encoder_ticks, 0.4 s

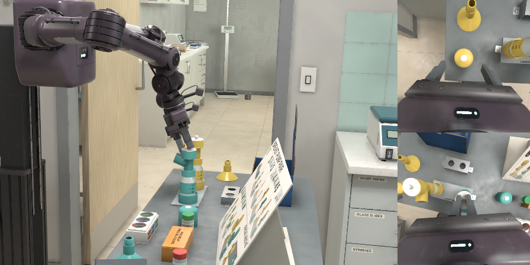R joints 95 35 -109 110 -60 -20 -37, 500 -80 1055, 35 12 -93, 32 -95 0, 11. L joints 74 61 -110 116 -45 -38 -48, 434 227 948, 37 -1 -93, -2 -100 0, 86. Torso joints 891. Base. Camera 809 -1736 1471, -16 96 -22, 98 17 3
3127,2441,803,3294,1368,1823,1623,11,2889,2741,802,3372,1540,1620,1499,86,891,0,0,2048

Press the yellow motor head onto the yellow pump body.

3127,2441,803,3294,1367,1824,1623,34,2889,2741,802,3372,1540,1620,1499,86,891,0,0,2048
